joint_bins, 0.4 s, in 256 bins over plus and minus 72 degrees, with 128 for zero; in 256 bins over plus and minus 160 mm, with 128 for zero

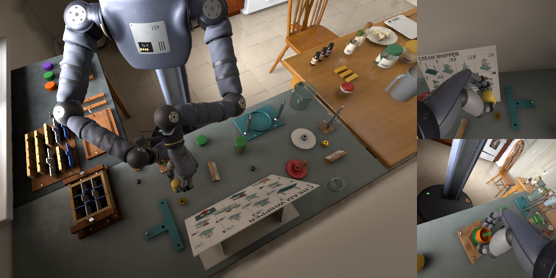R joints 56 19 -81 79 97 -80 -92, 416 -13 801, 1 0 -100, -82 58 0, 42, tips 15 18 124, 24 75 126, 7 75 125, -10 40 66, -21 39 60. L joints 45 14 -44 103 5 -102 93, 609 74 993, 29 -31 -91, -72 -69 0, 24, tips 15 -25 124, 24 -63 125, 6 -66 125, -10 -43 56, -22 -42 51. Torso joints 725. Base. Camera 835 191 1655, -50 -1 -86, 5 100 -4

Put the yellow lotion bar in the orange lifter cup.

129 128 127 128 129 129 128 85 128 132 128 128 123 128 128 124 128 128 128 128 128 128 128 128 128 128 128 128 128 128 25 128 128 128 128 128 128 128 128 128 128 128 128 128 128 128 128 128 128 128
